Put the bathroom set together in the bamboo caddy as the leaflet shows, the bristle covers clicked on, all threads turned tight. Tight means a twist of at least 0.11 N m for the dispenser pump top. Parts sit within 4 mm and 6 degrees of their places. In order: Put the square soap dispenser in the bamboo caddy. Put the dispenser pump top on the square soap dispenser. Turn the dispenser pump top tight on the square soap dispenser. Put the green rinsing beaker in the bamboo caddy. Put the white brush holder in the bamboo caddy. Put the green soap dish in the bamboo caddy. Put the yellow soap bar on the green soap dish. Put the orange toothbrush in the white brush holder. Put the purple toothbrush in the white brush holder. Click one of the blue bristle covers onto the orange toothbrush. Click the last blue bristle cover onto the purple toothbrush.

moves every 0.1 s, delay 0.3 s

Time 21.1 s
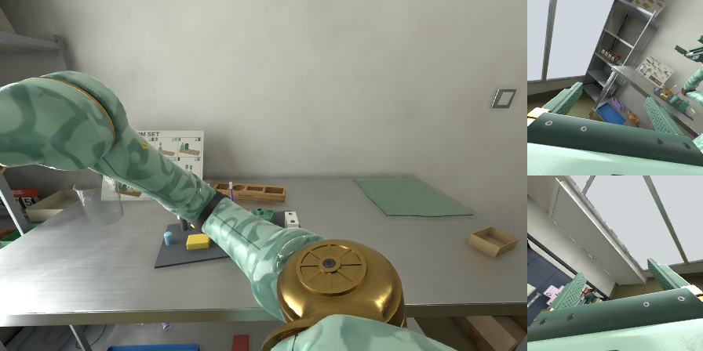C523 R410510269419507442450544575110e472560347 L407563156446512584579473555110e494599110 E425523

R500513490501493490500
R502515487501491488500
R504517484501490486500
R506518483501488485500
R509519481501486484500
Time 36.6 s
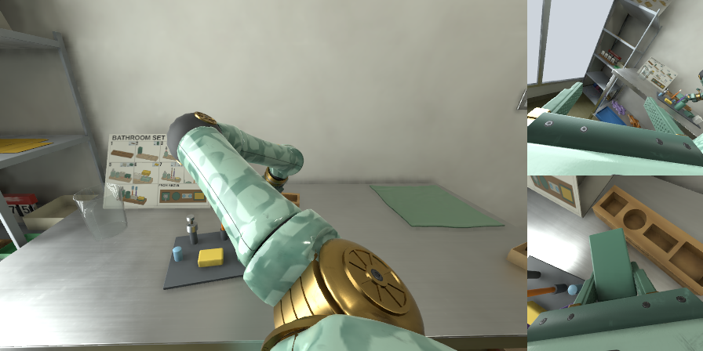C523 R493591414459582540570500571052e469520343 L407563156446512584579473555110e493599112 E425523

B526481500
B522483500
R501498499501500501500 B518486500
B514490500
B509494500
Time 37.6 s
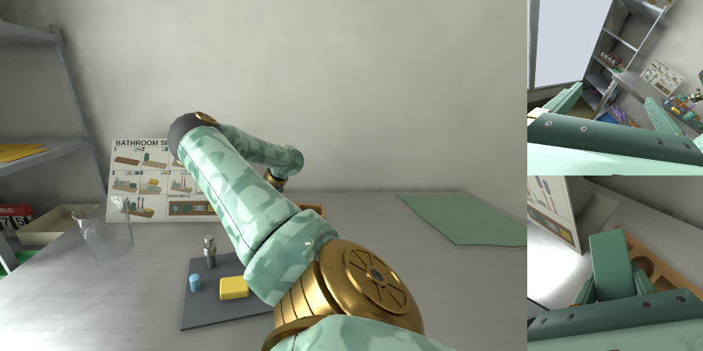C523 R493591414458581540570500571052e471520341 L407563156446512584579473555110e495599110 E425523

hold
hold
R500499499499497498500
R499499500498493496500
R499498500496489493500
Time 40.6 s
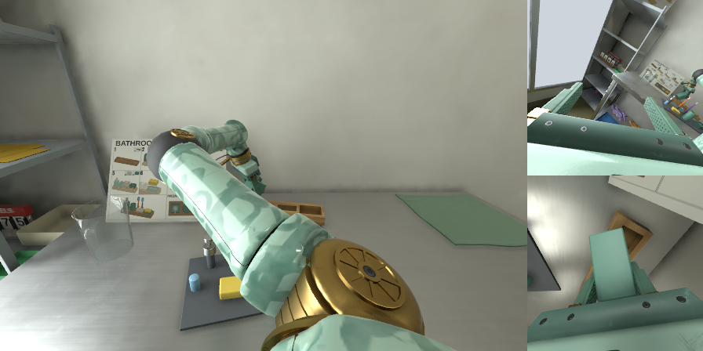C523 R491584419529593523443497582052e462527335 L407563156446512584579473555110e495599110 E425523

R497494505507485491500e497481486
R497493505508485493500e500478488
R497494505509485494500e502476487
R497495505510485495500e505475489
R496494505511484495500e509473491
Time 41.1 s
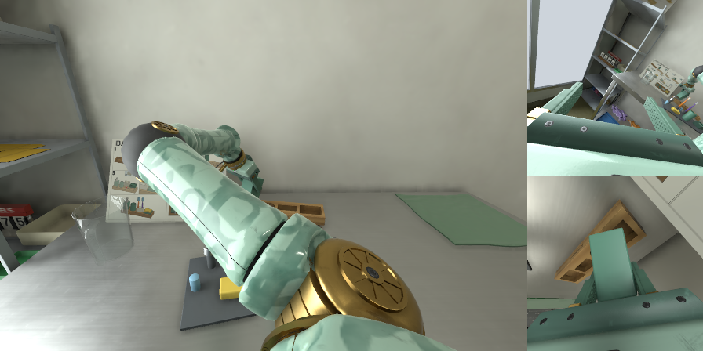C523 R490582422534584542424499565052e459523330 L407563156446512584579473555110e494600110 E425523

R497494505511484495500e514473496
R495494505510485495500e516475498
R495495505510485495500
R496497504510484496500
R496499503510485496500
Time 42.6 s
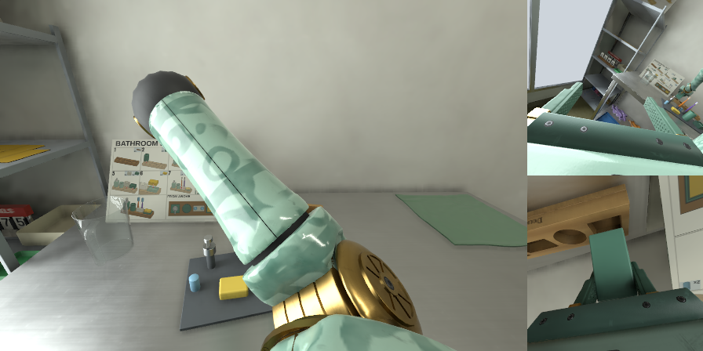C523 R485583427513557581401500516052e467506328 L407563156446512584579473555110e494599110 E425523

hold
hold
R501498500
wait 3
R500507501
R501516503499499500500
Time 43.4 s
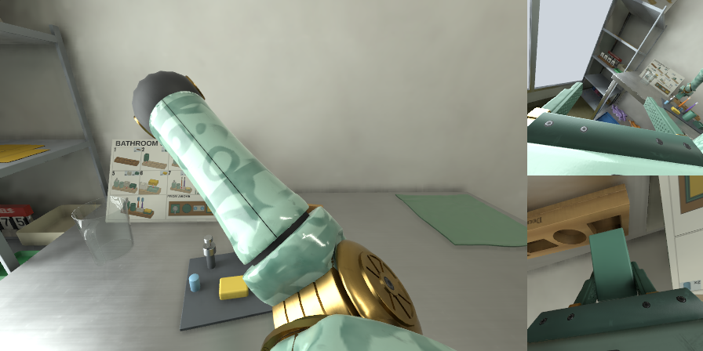C523 R485583427513557581401500516052e467506328 L407563156446512584579473555110e494600110 E425523

R501519503
R501516501
R501514499
R500513499
R500508500
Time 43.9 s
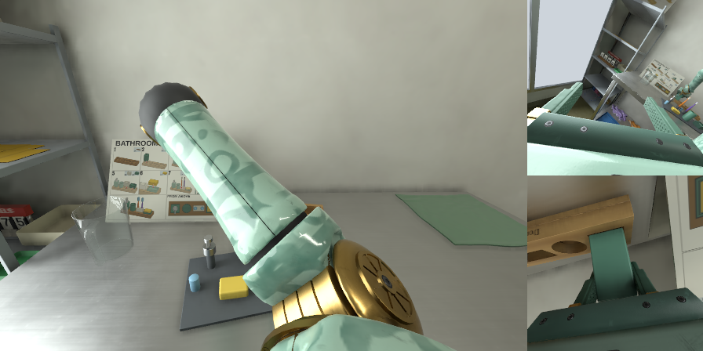C523 R486590428513558581401500515052e467510331 L407563156446512584579473555110e494599110 E425523

hold
hold
R501501500500500500520
hold
hold
hold
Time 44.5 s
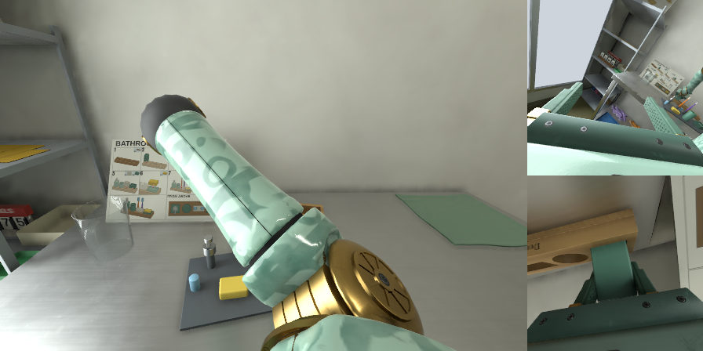C523 R486594428513558581401500515052e466513333 L407563156446512584579473555110e494600111 E425523

R500493499
R500482500
R500469499
R499457496
R499456492499503502500
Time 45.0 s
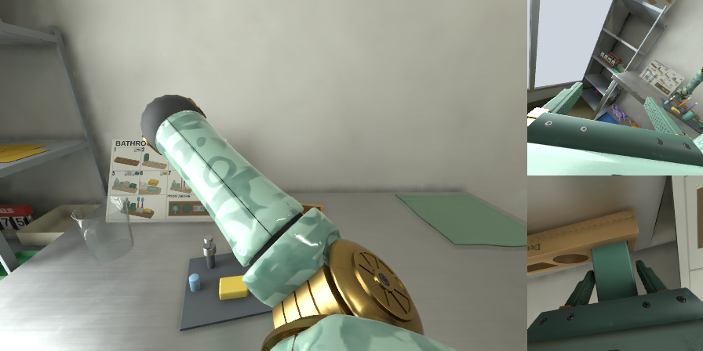C523 R486592428513558581401500515072e467511332 L407563156446512584579473555110e495600110 E425523

R498463489499508505500
R498476487498513507500
R497487485497516508500
R497495484497517509500
R497500482498517509500
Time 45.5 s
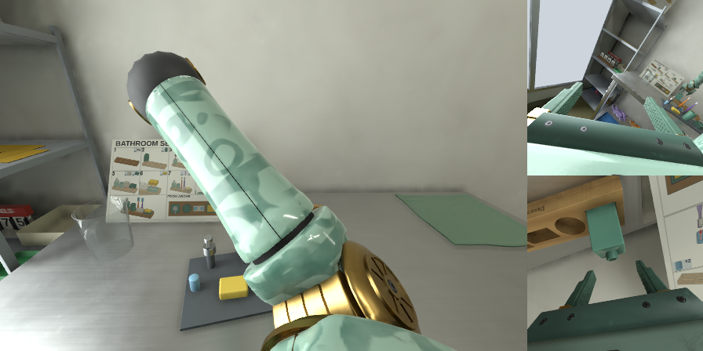C523 R485574425514559580402497520072e469500323 L407563156446512584579473555110e494600111 E425523

R496502480498517509500
R496503479497517509500e483512484
R495503479497517509500e485512486
R495503480497516509500e487510485
R496503480497516509500
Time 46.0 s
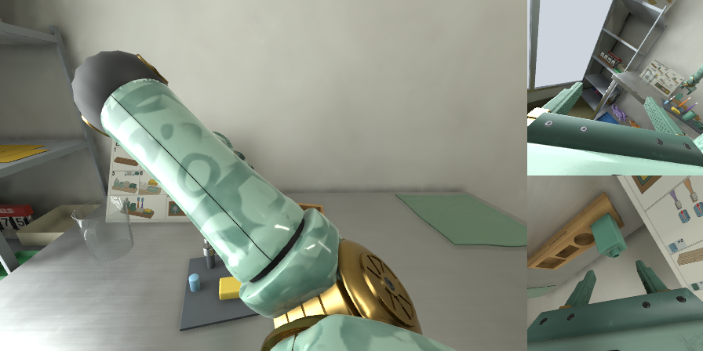C523 R483571415528567569416482552072e459504312 L407563156446512583579473555110e494600110 E425523

R496504479497517509500
R495504479497517509500
R495503479497516509500
R495503479497517510500
R495504479497517510500
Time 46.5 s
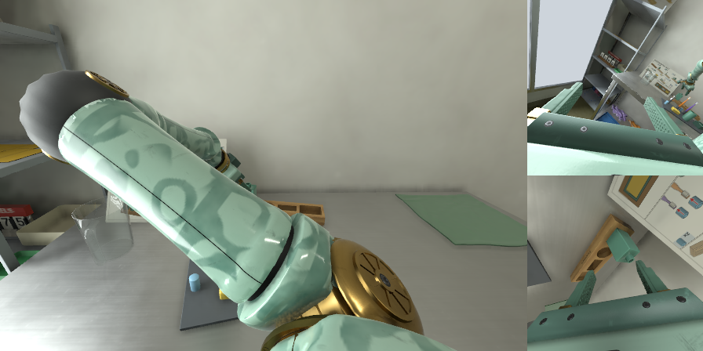C523 R481573405535575557437474573072e454507306 L407563156446512584579473555110e494599110 E425523

R495504479497516509500
R495503479497516509500
R494503479497517509500
R494503479497517509500
R494503479496516509500
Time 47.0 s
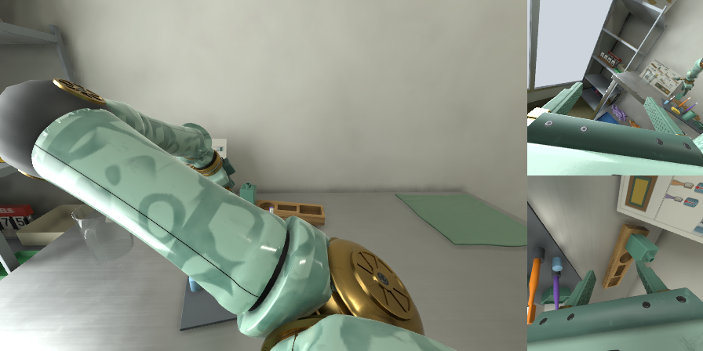C523 R478575393536583542468470590072e451509301 L407563156446512584579473555110e494599110 E425523

R494503478496517510500
R494503478497517510500
R493504476497517509500
R492504476497516509500
R492503477497516509500
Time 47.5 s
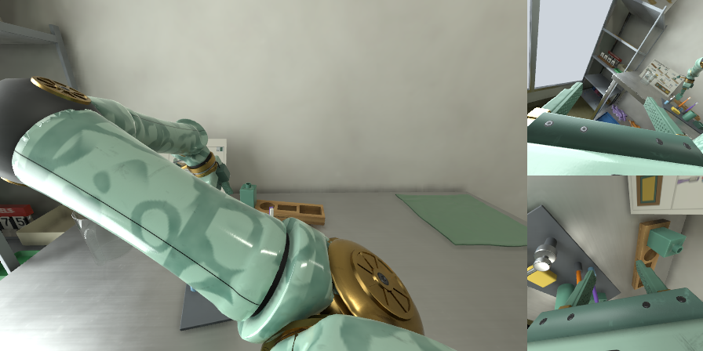C523 R474577381531592524506473596072e451508297 L407563156446512584579473555110e494599110 E425523

R493502479497517510500
R494503481497517510500
R493503482497517509500
R493502482497516509500
R493502481497516509500
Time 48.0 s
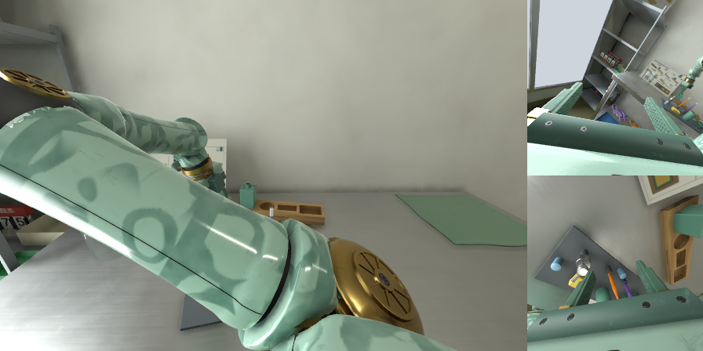C523 R470578370522597513536480591072e451507293 L407563156446512584579473555110e495599110 E425523

R493502481497517509500
R493502483497515509500
R495501486497511507500
R497501490498508505500
hold
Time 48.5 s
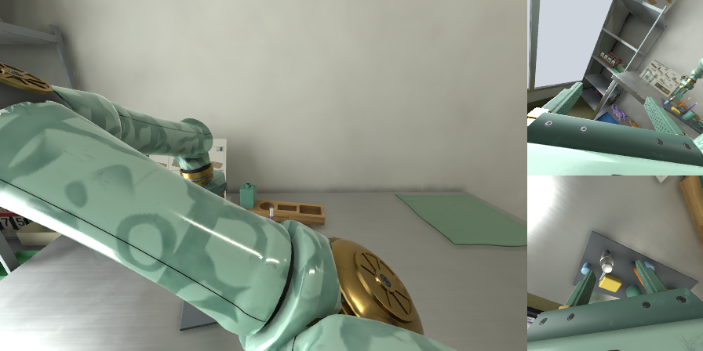C523 R466580360507600503565493576072e451506289 L407563156446512584579473555110e494599110 E425523

hold
R500500500
hold
hold
R502507502499501500490
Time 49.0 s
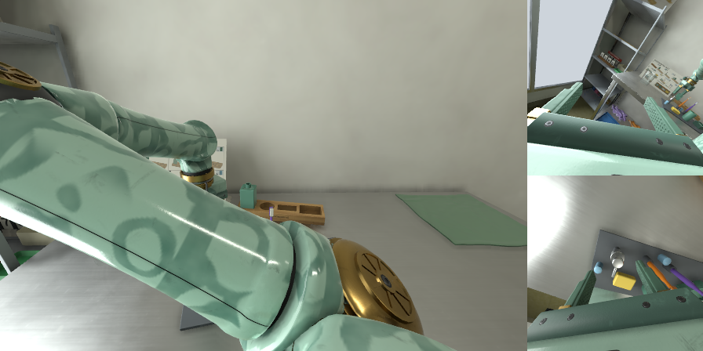C523 R464580355500600500574500568072e451506287 L407563156446512584579473555110e495599110 E425523

R503516504498502500500
R503524504
R502528503
R501524501
R501518500
R501511500
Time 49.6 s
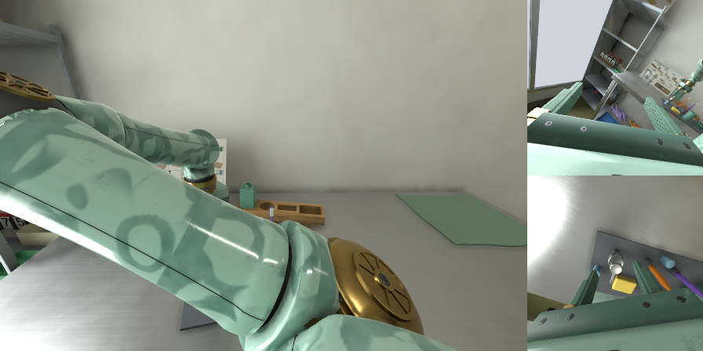C523 R465587356500600498575501566062e450509291 L407563156446512584579473555110e494599110 E425523

R500505500
hold
hold
hold
R501499500500500500460
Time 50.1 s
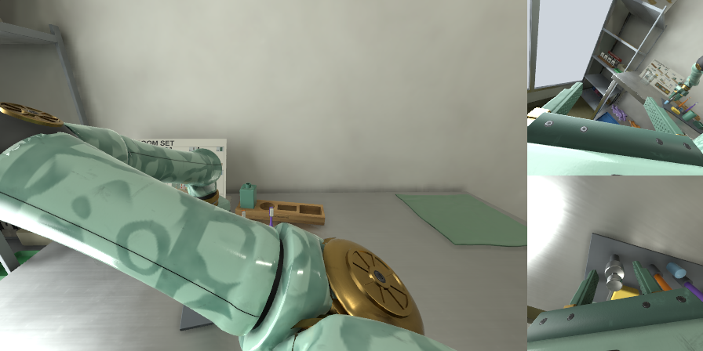C523 R465595357500600498575501566062e447514293 L407563156446512584579473555110e494599110 E425523

R501499500500500500460
R500500500500500500460
R500500500500500500490
R500498500500500500490
R500489500500500500490
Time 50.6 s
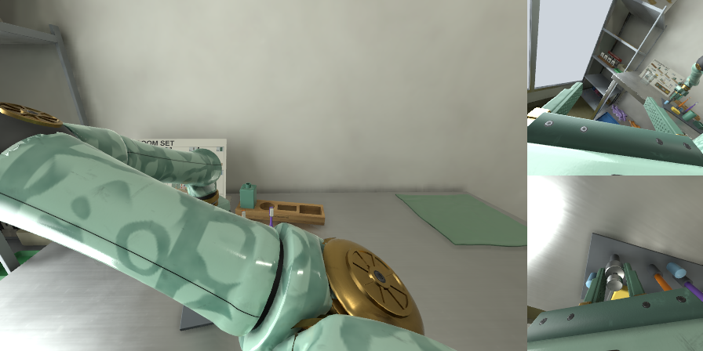C523 R465595357500600498575501566031e447514293 L407563156446512584579473555110e494599110 E425523

R501476500
R501462499
R501455502e515473493
R505459514500503500500
R510472529500505499500
R514489542500507499500
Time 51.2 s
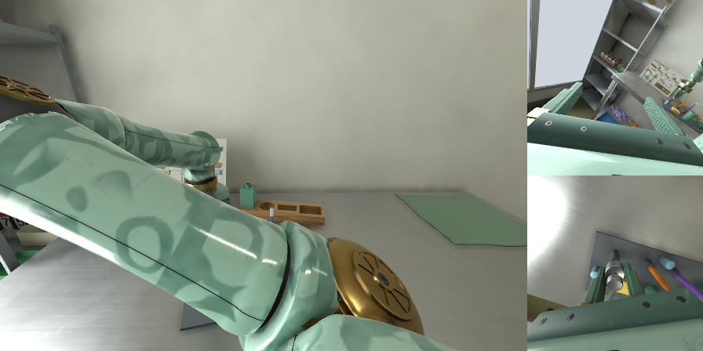C523 R465581357500600499575501566031e452505290 L407563156446512584579473555110e495599111 E425523

R515503549500507500500
R516508550501508500500
R516508548501507500500
R513507539501506500500
R510506528501505500500
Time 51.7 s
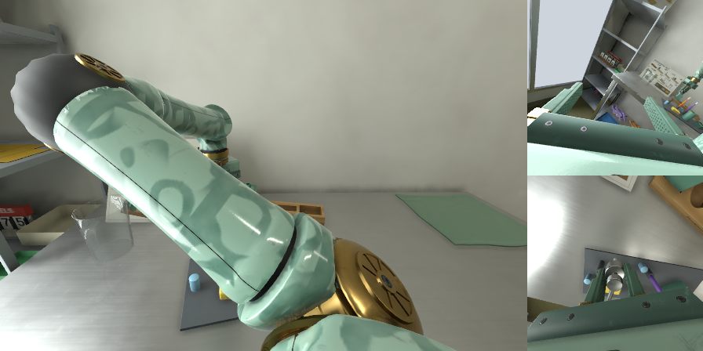C523 R471575375501600498581501558031e456504305 L407563156446512584579473555110e495599110 E425523

R505503514
hold
R500499500
hold
hold
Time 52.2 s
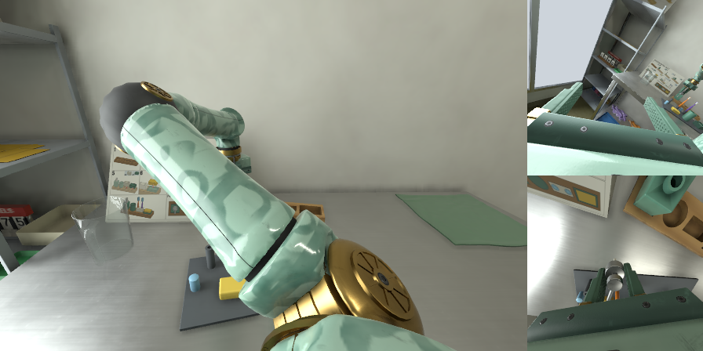C523 R476578390501600498586500551031e460509322 L407563156446512584579473555110e494599110 E425523

B502499500
B505497500
B505497500
hold
hold
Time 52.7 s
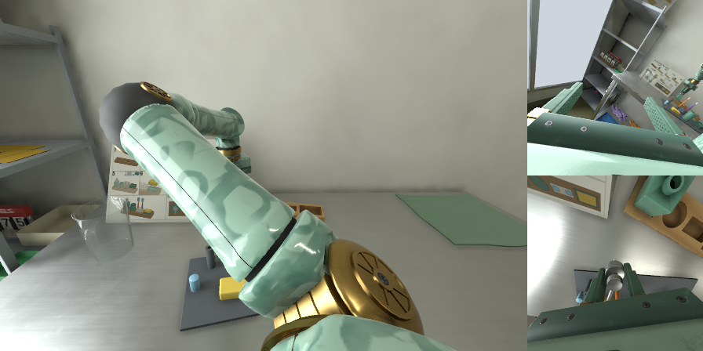C523 R476578391501600499586500551031e460509322 L407563156446512584579473555110e494600110 E425523

hold
hold
hold
R503495509500501500500
R507488518500503500500
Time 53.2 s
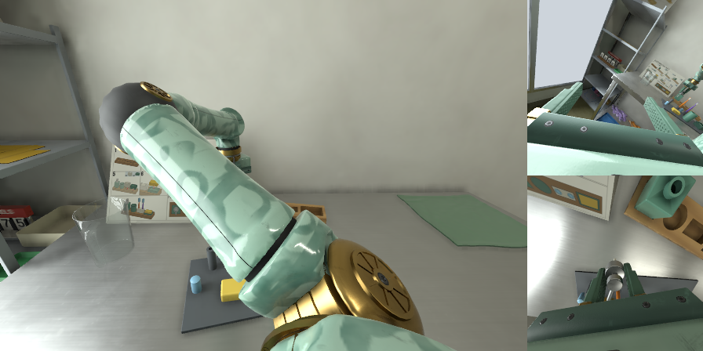C523 R476578391501600499586500551031e460509322 L407563156446512584579473555110e494599110 E425523

R510482529500505500500
R512479538500506500500
R513476542500507500500
R513476543501507501500
R512478538501505501500
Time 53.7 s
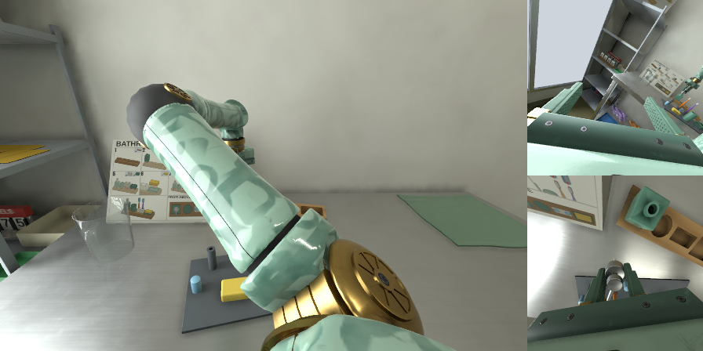C523 R479572400501600498589500546031e465510328 L407563156446512584579473555110e495599110 E425523

R510482532501504501500
R508486528501504500500
R506500520500504500500
R505512513
R502512507
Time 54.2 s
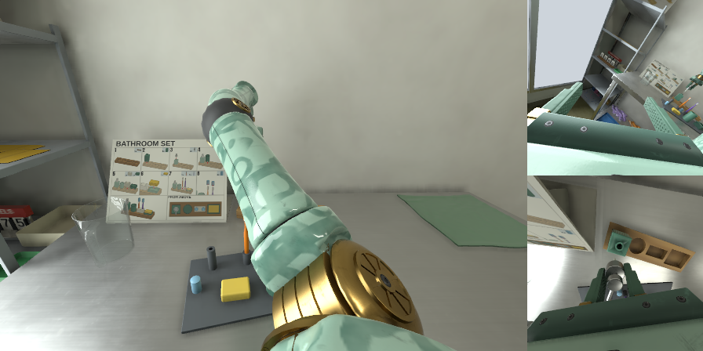C523 R485561420501600498593500537031e484515347 L407563156446512584579473555110e494600110 E425523

R500505502
hold
hold
hold
hold
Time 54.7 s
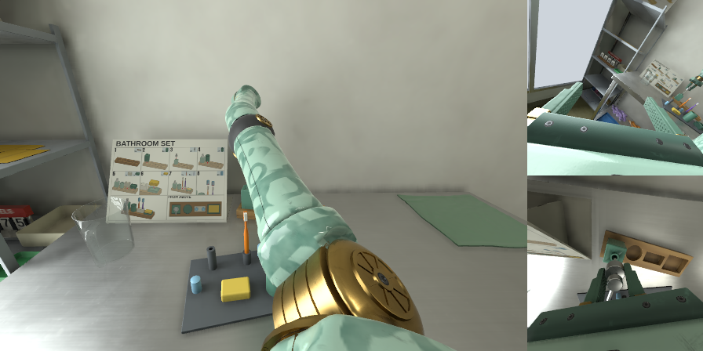C523 R486564425501600498594500534031e494523355 L407563156446512584579473555110e494599110 E425523

hold
R501508499501500501500
R501517498
R500523498
R500525499
R501523499
R501518500
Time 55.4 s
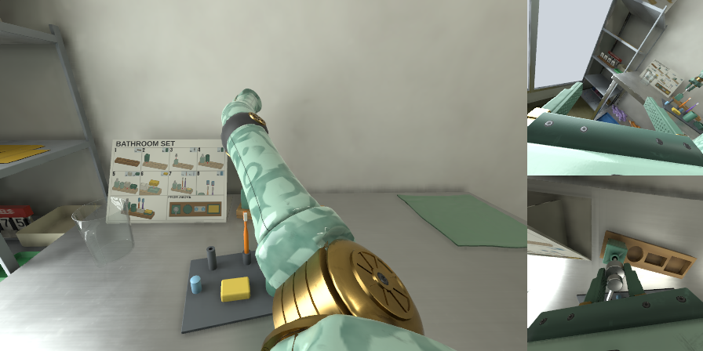C523 R487568424500600498594501534031e490522353 L407563156446512584579473555110e494599110 E425523

R500513500
R501511500
R500507500
R500504500
hold
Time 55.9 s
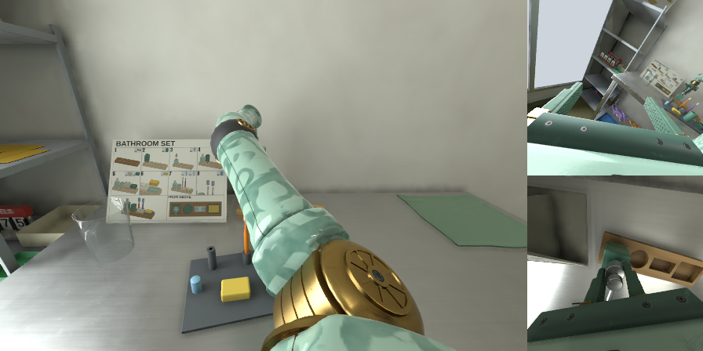C523 R487579424500600498594501534031e485525352 L407563156446512584579473555110e494599110 E425523

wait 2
R500500500
R500497500
hold
R500498499
R500499499
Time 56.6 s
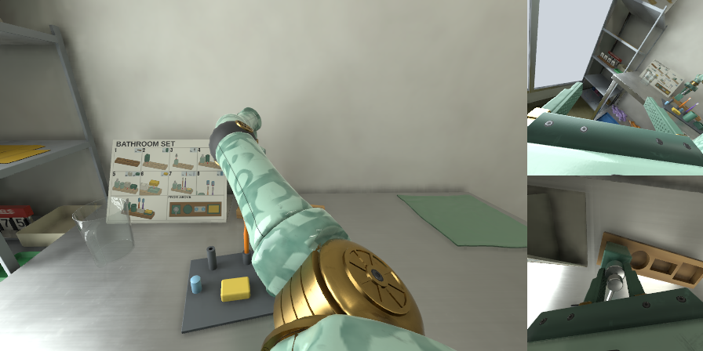C523 R487580424500600499594500534031e485525352 L407563156446512584579473555110e494600111 E425523

R500501499
R500503499
R500504499
hold
R500505500
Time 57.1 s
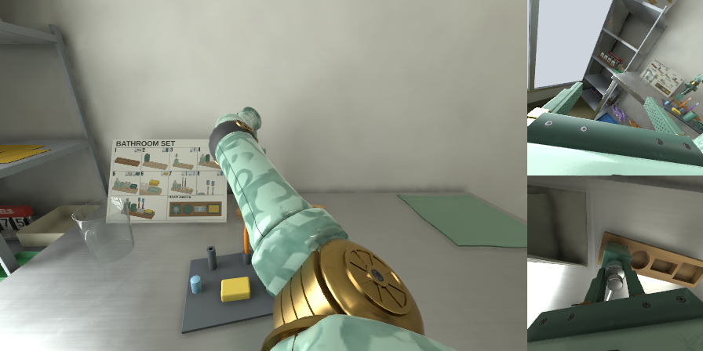C523 R486580424500600499594501534031e485525352 L407563156446512584579473555110e494599110 E425523

hold
R501505500
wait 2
R501501500
R500498500
R500497500
R500497500
